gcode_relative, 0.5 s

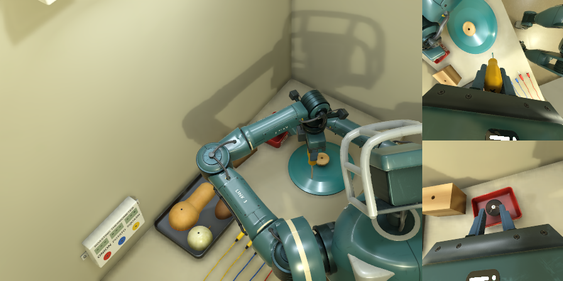R 669 55 72, 57 42 -71, 58 -81 -1, 30. L 407 45 241, 0 0 -100, -99 16 0, 27. Base. Camera -491 410 1552, 62 -6 -78, -23 -97 -11

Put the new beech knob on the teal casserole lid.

T1 G91 G1 X13.7 Y10.1 Z-12.5 A0.0 B0.0 C0.0 S24.5
T2 G91 G1 X0.0 Y0.0 Z0.0 A0.0 B0.0 C0.0 S0.0
